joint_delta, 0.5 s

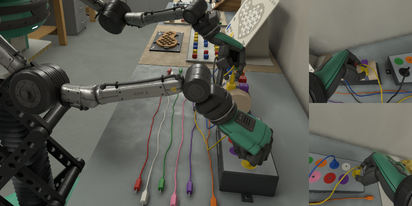R joints 46 12 -3 62 14 -62 20, 694 -275 88, 12 24 -96, 95 -31 4, 9, tips 15 30 125, 15 64 126, 6 43 70, -10 41 64, -22 39 58. L joints 55 7 -38 67 13 -70 57, 676 51 133, 11 -26 -96, -95 -32 -3, 9, tips 16 -30 124, 15 -64 126, 7 -44 72, -10 -41 64, -22 -39 57. Torso joints 309. Base. Camera 555 -814 508, -12 86 -49, 99 14 1

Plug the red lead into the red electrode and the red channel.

R530517482573481394497501t500500500i500501500m500500504r500500503l500500501 L564523505557540390456503t499502501i500498500m499500502r500501502l500500503 B500500500
